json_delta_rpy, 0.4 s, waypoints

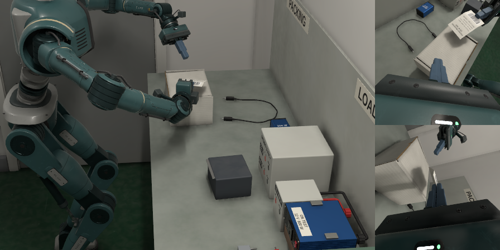R 493 -120 177, 30 95 -4, 1 4 100, 0. L 495 135 181, 37 -67 -65, -87 -49 0, 0. Base. Camera 343 -1815 1013, 7 86 -50, 100 -8 0

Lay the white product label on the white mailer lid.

{"right": {"position": {"x": 0.7, "y": 80.2, "z": -2.0}, "rotation": {"roll": -1.7, "pitch": 0.7, "yaw": 14.8}, "grip": 0.02}, "left": {"position": {"x": -0.6, "y": 0.6, "z": -0.8}, "rotation": {"roll": 0.0, "pitch": 0.0, "yaw": -0.2}}, "base": {"forward": 0.0, "left": 0.1, "turn_left": 0.0}}
